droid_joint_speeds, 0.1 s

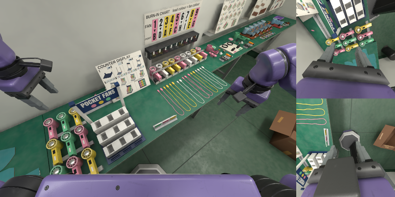R joints 114 87 87 130 56 133 -140, 360 -329 373, 0 0 -100, -71 -71 0, 64. L joints 151 86 59 123 50 148 -110, 359 361 432, 0 0 -100, -100 0 0, 64. Torso joints 835. Base. Head 0 54. Camera 123 1 761, 58 0 -81, 0 -100 0

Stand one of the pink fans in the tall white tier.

[0.00, 0.00, 0.00, 0.00, 0.00, 0.00, 0.01, 0.32, 0.00, 0.01, 0.00, 0.00, -0.01, 0.01, -0.01, 0.32, 0.000, 0.000, 0.000, 0.54, 0.00, 0.00]
